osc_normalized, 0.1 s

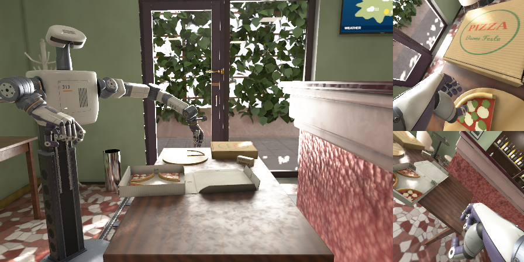R 565 -300 1084, 6 5 -100, 76 64 8, 28, tips 16 17 107, 16 77 108, 6 44 74, -9 40 66, -21 39 60. L 411 627 884, 0 -24 -97, 4 -97 24, 35, tips 15 -22 124, 22 -71 125, 4 -72 125, -12 -72 121, -27 -74 110. Base. Camera 1383 -730 1282, -57 80 -18, 81 58 -1

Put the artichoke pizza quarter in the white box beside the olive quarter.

[0.000, 0.000, 0.000, 0.000, 0.000, 0.000, 0.40, 0.000, 0.000, 0.000, 0.000, 0.000, 0.000, 0.000, 0.000, 0.000, 0.000, 0.000, 0.000, 0.000, 0.000, 0.000, 0.000, 0.000, 0.000, 0.000, 0.000, 0.000, 0.28, 0.000, 0.000, 0.000, 0.000, 0.000, 0.000, 0.000, 0.000, 0.000, 0.000, 0.000, 0.000, 0.000, 0.000, 0.000, 0.000, 0.000, 0.000]
